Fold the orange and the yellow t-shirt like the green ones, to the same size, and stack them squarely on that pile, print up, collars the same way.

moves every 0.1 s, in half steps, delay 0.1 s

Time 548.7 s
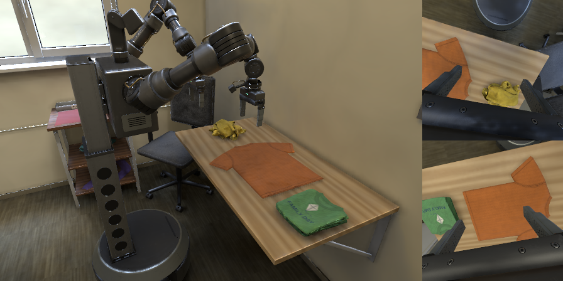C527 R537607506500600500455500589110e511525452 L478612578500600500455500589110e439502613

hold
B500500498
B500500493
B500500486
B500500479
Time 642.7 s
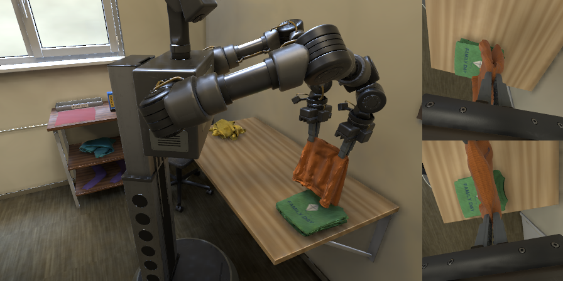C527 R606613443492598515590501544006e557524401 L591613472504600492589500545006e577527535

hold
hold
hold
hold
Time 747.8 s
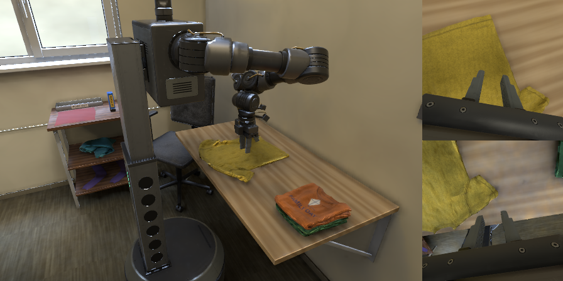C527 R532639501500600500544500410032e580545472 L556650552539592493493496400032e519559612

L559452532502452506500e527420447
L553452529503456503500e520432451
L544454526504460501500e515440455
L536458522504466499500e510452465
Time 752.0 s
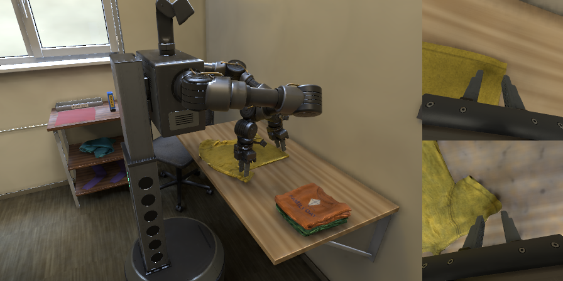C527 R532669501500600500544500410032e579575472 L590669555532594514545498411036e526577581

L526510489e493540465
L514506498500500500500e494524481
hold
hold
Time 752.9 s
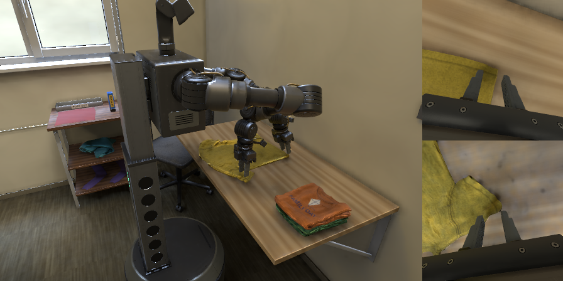C527 R532669501500600500544500410032e580575472 L594670554532594514545498410036e525583576

Le493532511
Le493530511
Le493530511
Le491532511
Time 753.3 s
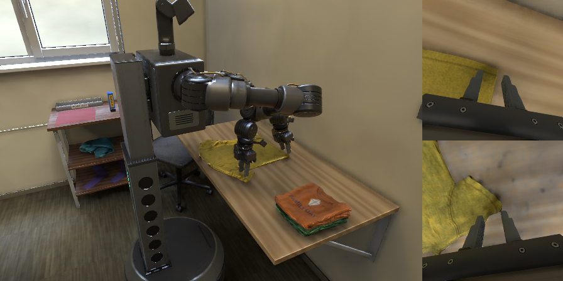C527 R532669501500600500544500410032e579575472 L593670554531594514545498411036e523590578

Le489536512
Le489536510
Le487538511
Le486538509
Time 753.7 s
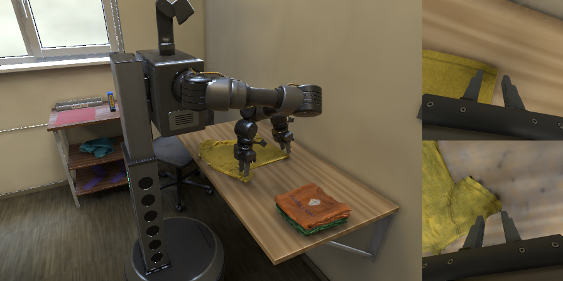C527 R532669501500600500544500410032e579575472 L593670554531594514545498411036e522595580

Le483540507
Le480544504
Le478546503
R500502500 Le479542500
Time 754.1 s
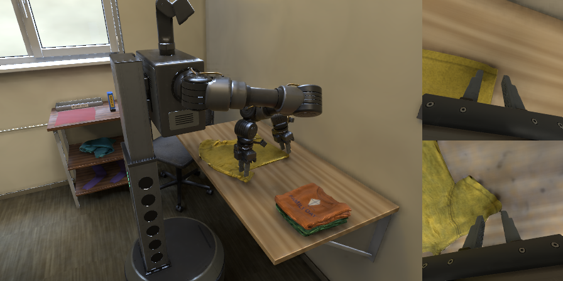C527 R532669501500600500544500410032e579575472 L593670554531594514545498411036e517605581

R502506499 L500506500
R501512497 L500510500
R503520497 L502516499
R504524494 L503518501
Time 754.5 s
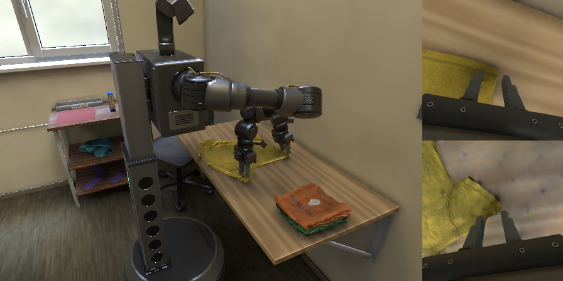C527 R532670501500600500544500410032e579576471 L593671554531594514545498411036e516608581

R507524496 L503520501
R505524496500498500500 L503520501
R505526496 L502520499
R505524496 L502518499
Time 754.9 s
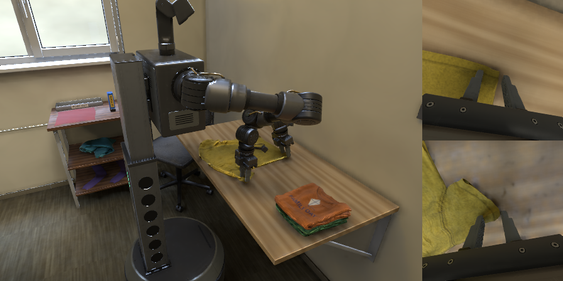C527 R534676500500600500545500411032e579581467 L594676554531594514545498411036e515609581

R505520496 L502514499
R504512499 L502510499
R500506500
L500504500
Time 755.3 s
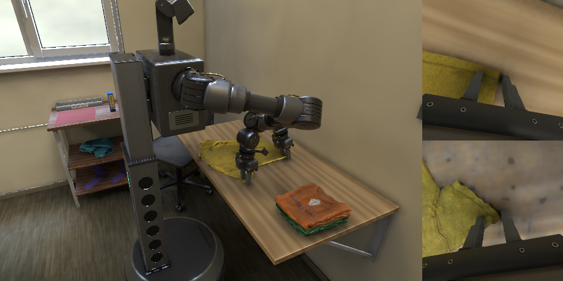C527 R534679499500600500545500411032e578583465 L594678554531594514545498411036e515608580

hold
hold
R502506499500500500497 L500504500500500500497
L500504500500500500496
hold
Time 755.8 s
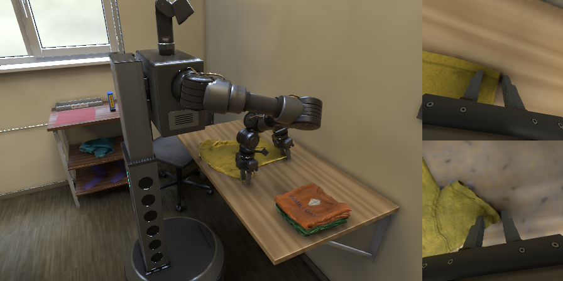C527 R534679499500600501545501411032e578583465 L594678554532594514545499411033e515608580

R502504499497500499497 L500504500498500501497
R501504497
R501506497498500501497 L500504500498500501497
hold
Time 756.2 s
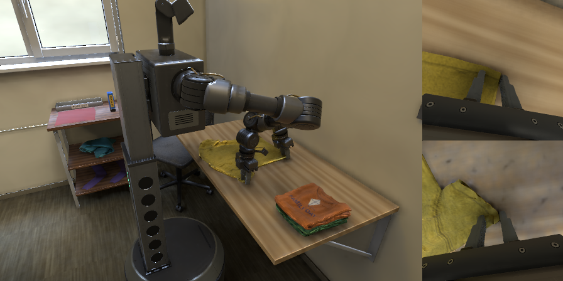C527 R534679499500600500545500411024e578583465 L594678554531594514545498410026e515609580

R501506497498500501497 L500504500500500500497
hold
R501506497497500499497 L500504500500500500497
hold
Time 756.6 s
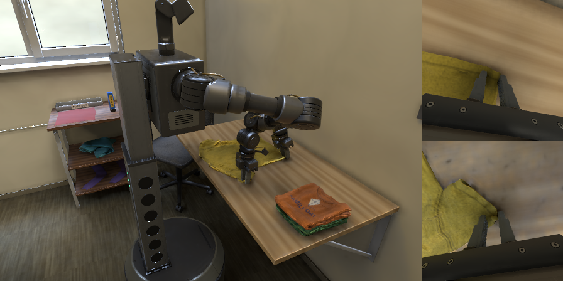C527 R534679500500600500545500411019e578583465 L594678554532594514544499410020e515609580

R501506497500500500497 L502504499500500500497
hold
R501506497498500501497 L502504499498500501497
hold
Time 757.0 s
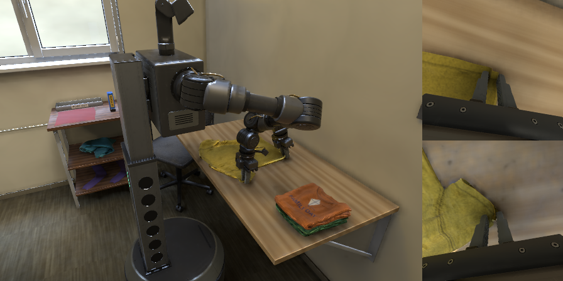C527 R534679499500600501545501411014e578583465 L594678554532594514544499410014e515609580

R501506497497500499497 L500504500500498500497
hold
R501506497500500500497 L500504500500500500497
hold
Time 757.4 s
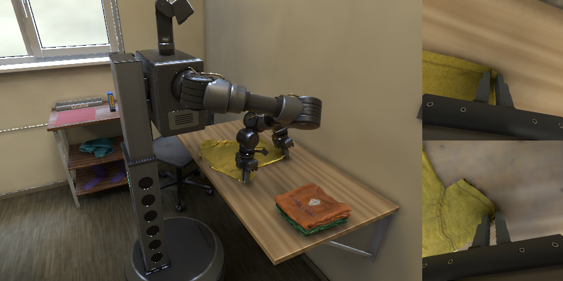C527 R534679499500600500545500411007e578583465 L594678554532594515545499411007e515609580

R499506498498500501497 L500504500499500503497
hold
hold
hold
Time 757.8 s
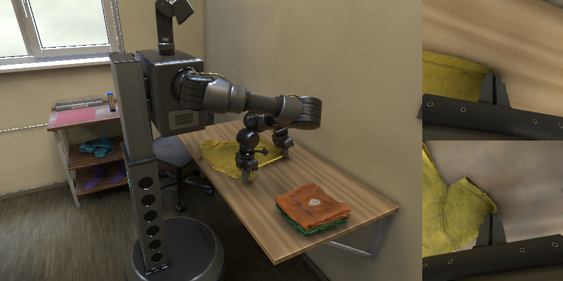C527 R534679499500600500545500411003e578583465 L594678554531594514545499411004e516608580

R501506497500500500500
L500504500500500500508
hold
hold
hold
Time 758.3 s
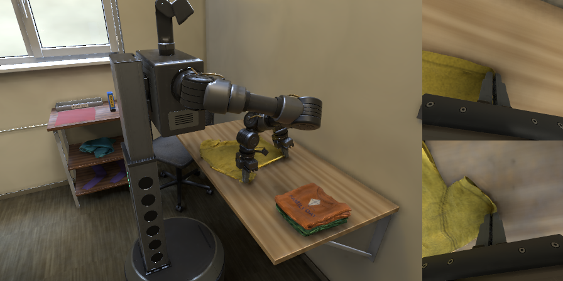C527 R534679499500600501545500411003e578583465 L594678554531594514545499411004e516608580

hold
L500504500500500500490
R499504498
R499498498 L500500500
R499490498 L500496500497500499500
R500484500 L500494500496500499500
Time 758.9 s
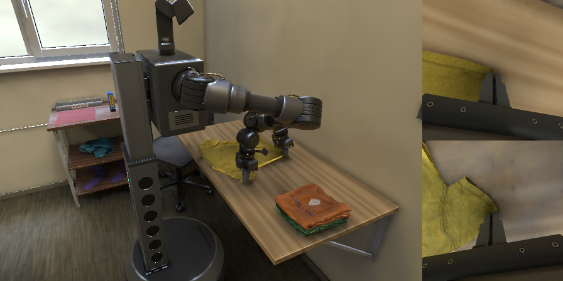C527 R534678499500600500545500411003e578583465 L594678554531594514545498411003e515609580

R499478503497500499500 L500492500496500499500
R497472505 L500490500496500499500
R497470505497500499500 L499490503496500499500
R496466508 L497490505495500497500
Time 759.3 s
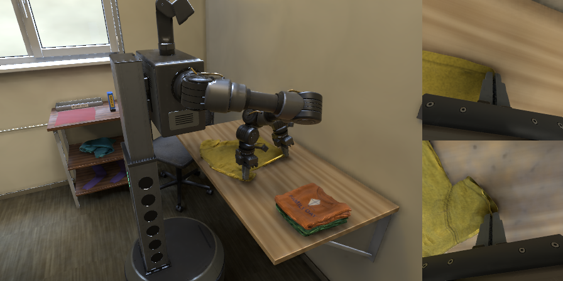C527 R534674500501600499545499411003e579580468 L594676554532594512545496411003e515609581

R494462513497500499500 L497488505493500498500
R491458518 L497486505493500498500
R488456523496500499500e498452558 L496486508491500499500
R486456528e493448563 L494486508491500499500
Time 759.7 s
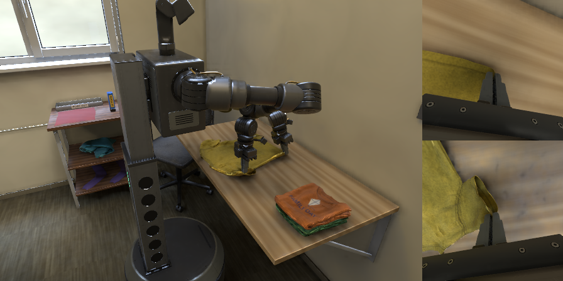C527 R532664503501600498545497411003e579570477 L594673555533594507545490411003e514611586

R484456535497500499500e489446569 L495486510491500499500
R479460540497500499500e481436578 L495486512491500499500
R478462543496500499500e476436581 L494488513491502497500
R477466545496500499500e472444576 L492490513491502497500
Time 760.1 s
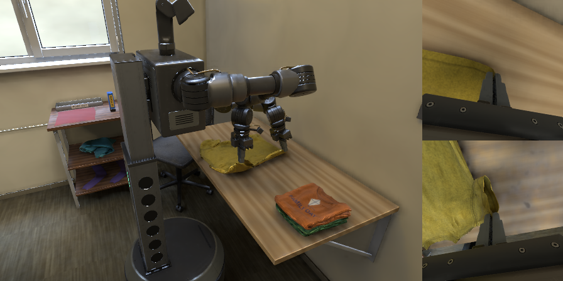C527 R529657510502600496545495411003e577561489 L593671557534594502545485412003e513612589

R476470550497500499500e470462569 L492490515491500499500
R475476552497500499500e470472564 L492492515491500499500
R473482553e467480561 L493494517491500499500
R472486555497500499500 L491496518491500497500
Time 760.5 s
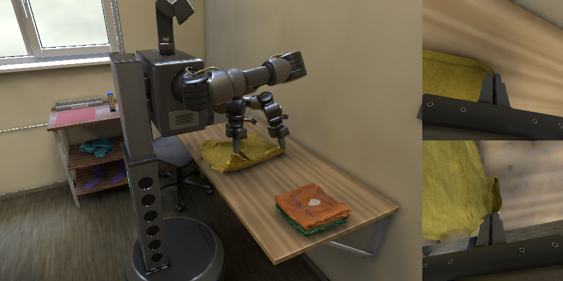C527 R523651521503600493545493411003e570551507 L591669561536593495544478413003e510616594

R470492558496500499500 L491496518491500497500
R472496557 L491498518491500499500
R472502555497500499500 L491498518491500499500
R472508555 L491502518491500499500
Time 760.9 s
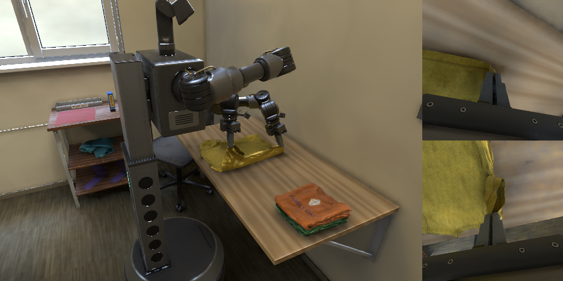C527 R518650533504600491545490411003e563550518 L589668564537592489544472414003e507619598

R472512555497500499500 L490502516491500497500
R473518553 L492504515491502497500
R474524550497500499500 L492506515491502499500
R477528547497500499500 L494508514493500498500
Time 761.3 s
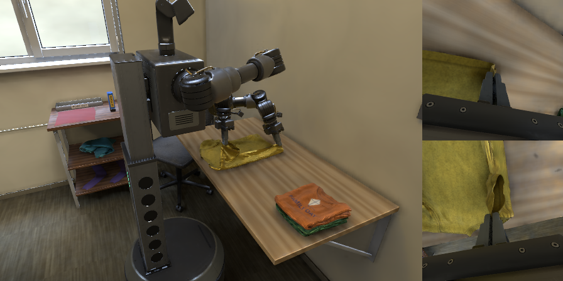C527 R512653542504599489545489411003e557552526 L588669567539591484542467416003e505621602

R479530545497500499500 L494508513492500496500
R479536540497500499500 L494510513491500497500e480520511
R482538535e471538528 L493510511491500499500
R485540530497500499500e472542524 L495512510491500499500
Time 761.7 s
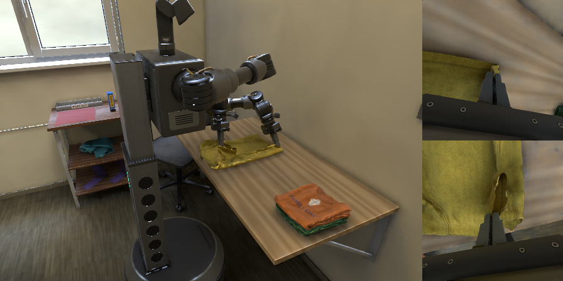C527 R508659551505599487545486412003e550558534 L586671570540589478542461418003e501624605

R489540525 L496512508492502496500
R492540520499500498500 L497512505492502496500
R490538516499500498500e483542512 L499510504493500498500
R493534511e492546502 L499510503494500500500
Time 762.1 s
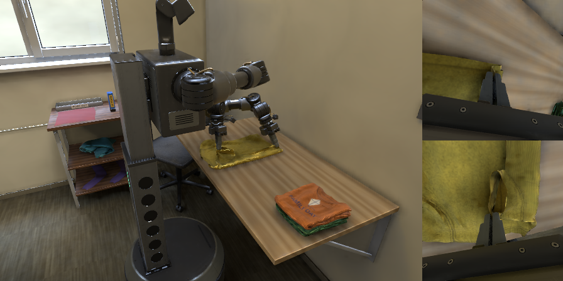C527 R506668556506599486544484412003e545566538 L586673571541587474540456420003e498627607

R496528508497500499500e494546500 L498508501496500499500
R499524504e495542497 L500508500496500499500
R498522501e497532497 L500506500496500499500
R500518500e496524499 L498504501
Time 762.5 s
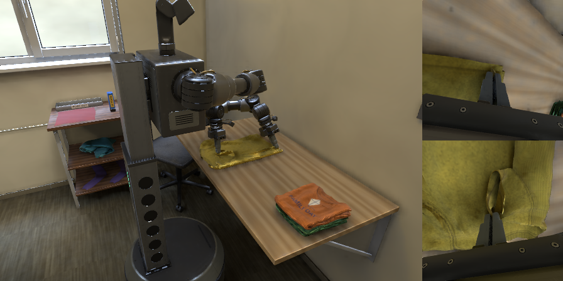C527 R505673558507599484544483412003e543576538 L585675572541586471541454421003e497628607

R500514500e497516499 L498504501497500499500
hold
hold
hold
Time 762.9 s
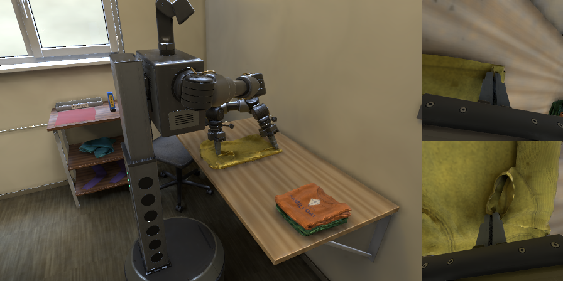C527 R505676558507599484544483412003e543579538 L585676572542586470540452422003e496628608

hold
R498500501500500500531 L500498500500500500531
R499498503503500501500 L501496502
R499498503 L499494503
R499498503503500501500 L499494503
R499498503503500501500 L499494503
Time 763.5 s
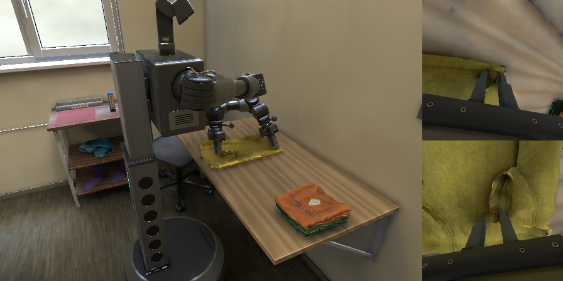C527 R505676558506599486544484412033e543579538 L585675572542586470540452422028e496628608

R499496504503500501500 L499494503
R498494507505500503500 L497492505
R495490510509500503500 L496490508503500501500
R494486513512500505500 L494486513507500502500
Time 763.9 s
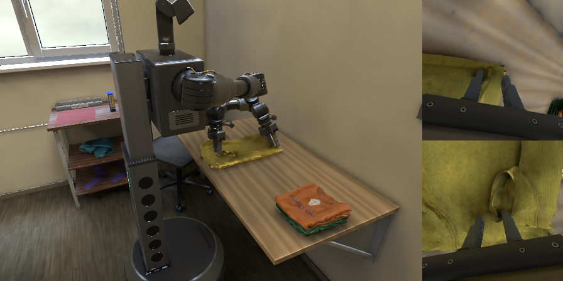C527 R504675559505599488545488411034e544579537 L585674573542586470540453422034e496628608

R492482515514500506500 L492482515509500503500
R492480513514500506500 L492478520510500505500
R495478510512500505500 L490476522510500505500
R496478508508500504500 L486476523513500506500
